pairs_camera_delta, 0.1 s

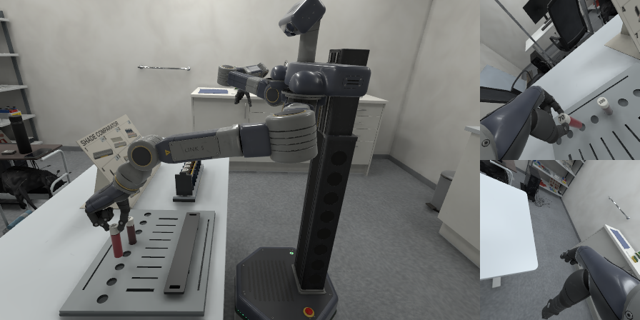R 20 -360 1611, -4 92 38, -78 -27 57, 96, tips 15 -12 123, 21 106 124, 4 106 125, -13 107 122, -28 104 102. L -317 165 630, -4 92 38, 100 3 4, 8, tips 15 -29 124, 16 -61 125, 7 -44 66, -10 -41 58, -21 -40 53. Base. Camera 550, 4 -92 -38

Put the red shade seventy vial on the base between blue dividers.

R: position x=+0 y=+0 z=+0 thumb thumb_x=+0 thumb_y=+0 thumb_z=+0 | L: position x=+6 y=-46 z=+9 rotation rx=+0.0 ry=+0.1 rz=-0.1 grip=-8 thumb thumb_x=+1 thumb_y=-10 thumb_z=-3 index index_x=+1 index_y=+10 index_z=-3 middle middle_x=+0 middle_y=-1 middle_z=-2 ring ring_x=+0 ring_y=+0 ring_z=-2 little little_x=+0 little_y=-1 little_z=-2 | base forward=+0 left=+0 turn_left=+0.0
